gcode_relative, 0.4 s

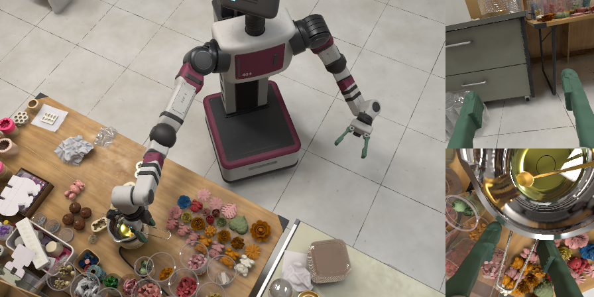R 540 -524 618, 21 8 -97, -84 53 -14, 48. L 371 307 459, 71 -70 -7, -70 -71 9, 100. Camera 1061 -321 2018, -47 8 -88, 26 97 -5

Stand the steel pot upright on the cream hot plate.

T1 G91 G1 X-0.6 Y0.7 Z6.8 A0.0 B0.0 C0.0 S56.5
